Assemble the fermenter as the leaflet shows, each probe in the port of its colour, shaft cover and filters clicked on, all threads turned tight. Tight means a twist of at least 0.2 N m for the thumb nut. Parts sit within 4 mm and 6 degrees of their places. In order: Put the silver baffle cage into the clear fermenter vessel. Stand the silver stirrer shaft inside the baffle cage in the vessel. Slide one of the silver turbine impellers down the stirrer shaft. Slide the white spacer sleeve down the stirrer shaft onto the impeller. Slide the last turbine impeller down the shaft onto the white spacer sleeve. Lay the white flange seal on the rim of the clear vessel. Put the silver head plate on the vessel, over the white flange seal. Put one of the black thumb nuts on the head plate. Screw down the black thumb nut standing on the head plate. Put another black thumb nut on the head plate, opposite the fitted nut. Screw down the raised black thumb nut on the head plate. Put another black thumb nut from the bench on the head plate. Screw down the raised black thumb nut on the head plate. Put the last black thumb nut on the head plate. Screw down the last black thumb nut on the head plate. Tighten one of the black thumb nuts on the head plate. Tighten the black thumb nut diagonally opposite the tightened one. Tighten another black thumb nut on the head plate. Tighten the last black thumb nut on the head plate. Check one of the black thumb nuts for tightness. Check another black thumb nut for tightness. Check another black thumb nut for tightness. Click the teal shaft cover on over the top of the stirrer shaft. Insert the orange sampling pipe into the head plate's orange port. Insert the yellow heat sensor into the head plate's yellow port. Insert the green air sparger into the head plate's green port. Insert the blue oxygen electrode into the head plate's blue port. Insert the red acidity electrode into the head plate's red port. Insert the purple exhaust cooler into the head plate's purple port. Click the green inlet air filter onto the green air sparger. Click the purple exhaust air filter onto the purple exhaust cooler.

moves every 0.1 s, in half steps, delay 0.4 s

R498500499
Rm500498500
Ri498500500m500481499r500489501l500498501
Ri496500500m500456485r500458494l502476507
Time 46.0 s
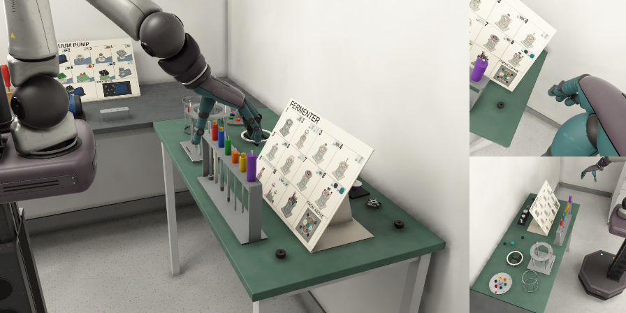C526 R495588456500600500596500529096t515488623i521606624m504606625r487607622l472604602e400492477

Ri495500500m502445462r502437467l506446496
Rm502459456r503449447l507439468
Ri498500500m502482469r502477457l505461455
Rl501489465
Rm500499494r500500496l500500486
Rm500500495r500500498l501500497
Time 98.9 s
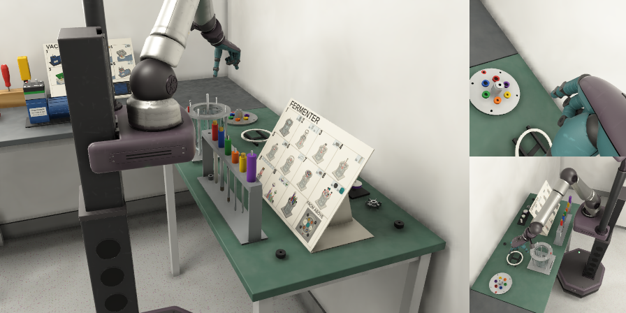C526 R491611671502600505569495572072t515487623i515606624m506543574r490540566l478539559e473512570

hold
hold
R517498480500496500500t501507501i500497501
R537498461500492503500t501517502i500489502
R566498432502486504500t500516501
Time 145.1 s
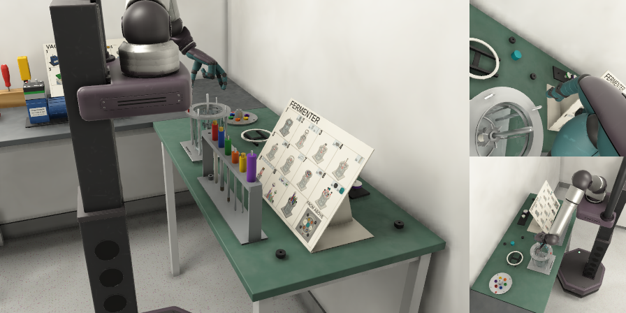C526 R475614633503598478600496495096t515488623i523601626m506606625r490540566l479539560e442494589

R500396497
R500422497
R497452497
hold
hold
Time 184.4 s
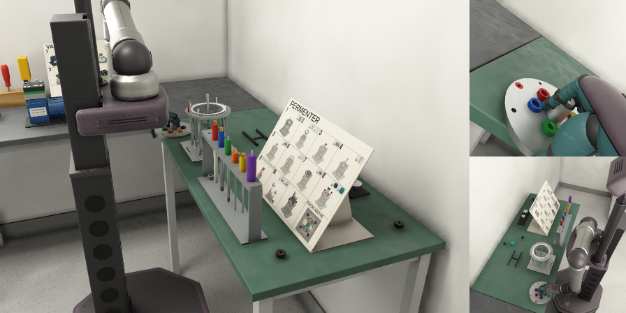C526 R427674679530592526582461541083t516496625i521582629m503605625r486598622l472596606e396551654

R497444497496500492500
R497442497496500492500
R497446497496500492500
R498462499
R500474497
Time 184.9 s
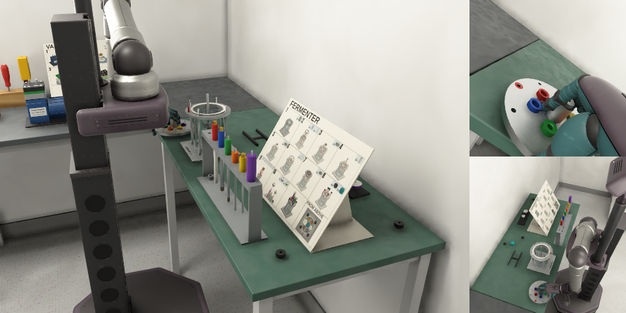C526 R427671680532592524582460542081t518496625i521578629m503605625r485598622l472596606e397548653

hold
hold
hold
hold
R498470499
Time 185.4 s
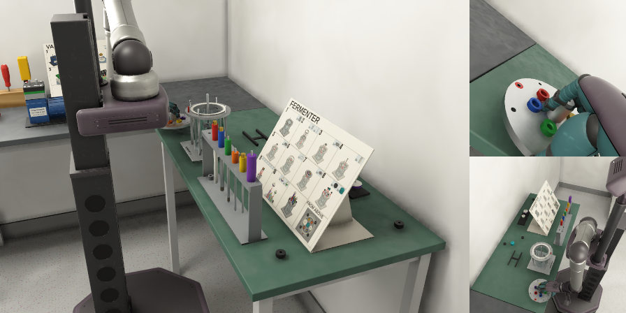C526 R427664679533592522581460543081t518496625i521578629m503605625r485598622l472596606e399541651

R498448499
R501420498501498493500
R506400499501496493500
R517390501501492493500
R528384507501486496500e535406436
R544388513501478496500e543408432
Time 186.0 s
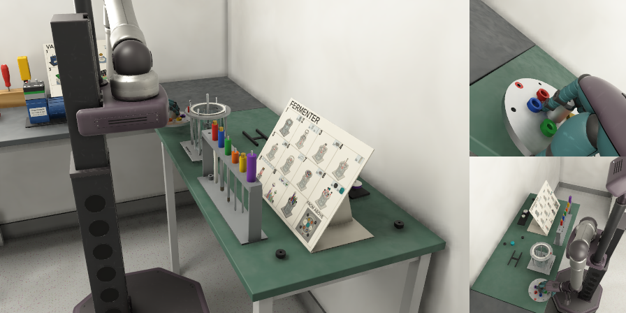C526 R427661680533592522581460543081t518496625i521578629m503605625r485598622l472596606e399539650

R560396518501472496500e550414433
R575408523501466496500e558428436
R585422526501462496500e564440444
R592434529501456496500e571454452
R597444530501454496500e577464460
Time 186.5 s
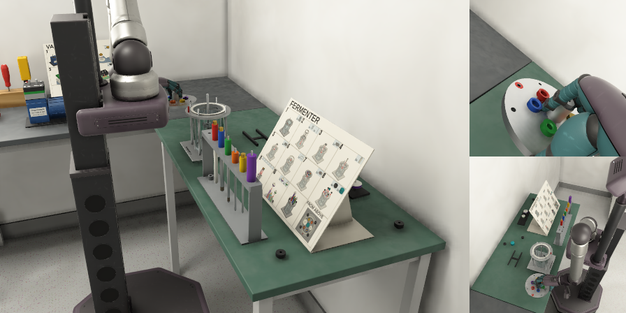C526 R432642682532591525577460549081t518496625i521578629m503605625r485598622l472596606e406522640

R601450529502452494500e585474463
R601454526502452494500e592480464
R597454518502452494500e596484459
R590454507501452496500e598484454
R583454496503452497500e594488448
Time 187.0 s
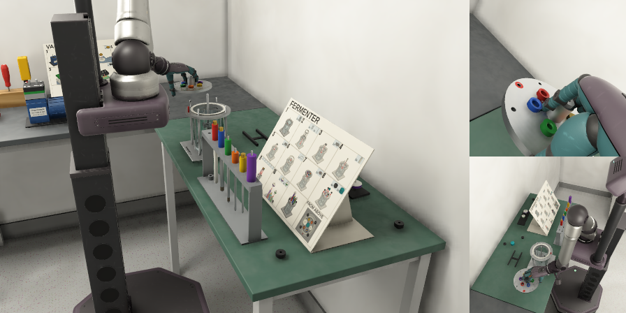C526 R448630688524592532561460569081t518496625i521578629m503605625r485598622l472596606e420510630

R576454483503452497500e592490441
R568454468504450495500e585492435
R559454453504450495500e576492430
R551452435505452497500e561492426
R538452420504452498500e547492427
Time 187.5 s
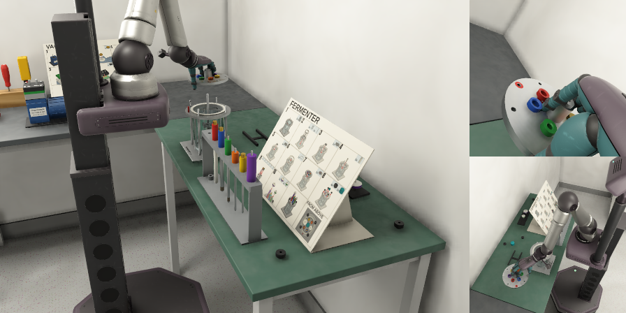C526 R466624692512592537536461585081t518496625i521578629m503605625r485598622l472596606e439505622

R525454404504454498500e532490433
R515456393504456498500e520490438
R506460389503460500500e510492446
R500462386503462500500e505494453
R497462384503462500500e504496457
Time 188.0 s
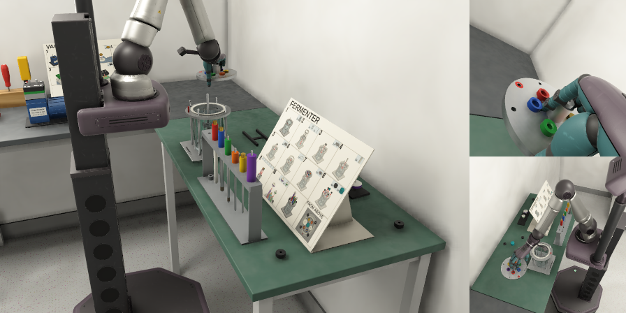C526 R477618682501592540506460592081t518496625i521578629m503605625r485598622l472596606e453502609

R496462385503464500500e503498461
R496462385503464500500e504500464
R497462387503464500500e505502468
R497462387504464501500e509504471
R497464387504464501500e513508475
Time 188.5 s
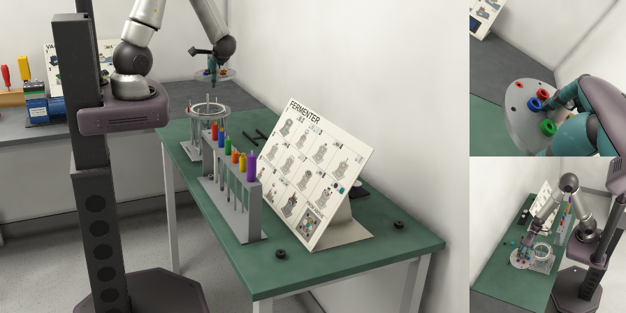C526 R478613660490592538481461590081t518496625i521578629m503605625r485598622l472596606e455499598

R497472387504464501500e521512478
R498484392504466501500e530516483
R498508411504472501500e548526493
R498530436503478503500e561536501
R498538462e562538507
